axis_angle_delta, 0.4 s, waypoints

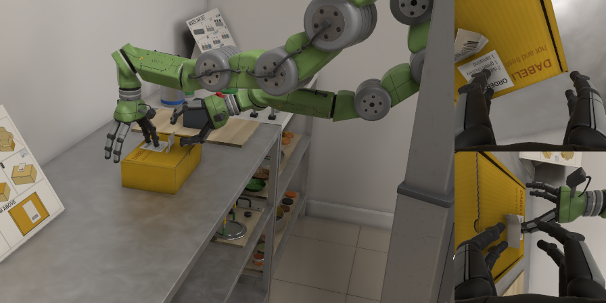R 599 99 148, 68 63 -37, 32 19 93, 53, tips 18 -49 147, 18 19 146, -18 20 147, -18 -49 146. L 674 205 91, 0 -1 -100, 5 100 -1, 126, tips 19 74 147, 18 -74 147, -18 -75 146, -18 74 147. Base. Camera -418 1240 720, 55 -74 -39, -80 -60 3

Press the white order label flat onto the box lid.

right position: -1.4 -0.6 0.3; rotation: -0.62 0.64 -0.46 11.5; gripper: 9.6; thumb: 0.0 -0.8 0.0; index: 0.0 3.8 0.1; middle: 0.0 3.8 0.0; ring: 0.0 -0.9 0.0
left position: -0.1 0.0 -0.4; rotation: 0.95 0.32 -0.03 0.9; thumb: 0.0 0.0 0.0; index: 0.0 0.2 0.1; middle: 0.0 0.3 0.2; ring: 0.0 0.0 0.0
base: 0.0 0.0 0.0
